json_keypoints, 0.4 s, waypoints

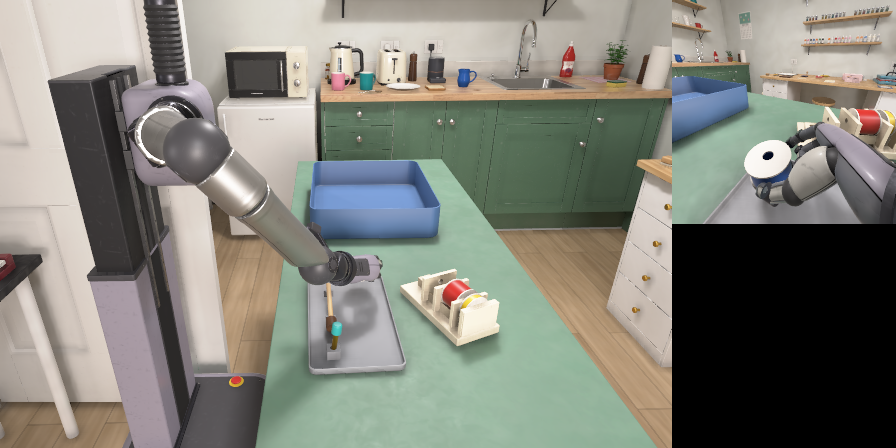R 449 -177 60, -4 74 -67, 99 11 6, 34, tips 12 8 104, 12 71 105, 5 38 53, -8 35 48. Base. Camera 385 -1049 583, 1 90 -43, 100 -2 -1
{"arm": {"points": [454.2, -266.1, 140.4, 422.5, -179.8, 58.7, 475.8, -173.8, 62.1], "thumb": [12.2, 8.1, 104.4], "index": [12.5, 70.8, 105.3], "middle": [5.4, 38.0, 52.5], "ring": [-8.1, 35.1, 47.8]}, "base": [0.0, 0.0, 0.000]}

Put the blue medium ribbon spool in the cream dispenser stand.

{"arm": {"points": [461.1, -246.6, 198.0, 453.9, -186.1, 92.8, 491.6, -180.7, 100.5], "thumb": [13.0, 24.3, 102.5], "index": [13.9, 54.7, 103.5], "middle": [5.4, 38.0, 52.4], "ring": [-9.1, 36.1, 46.9]}, "base": [-0.1, 0.0, 0.000]}
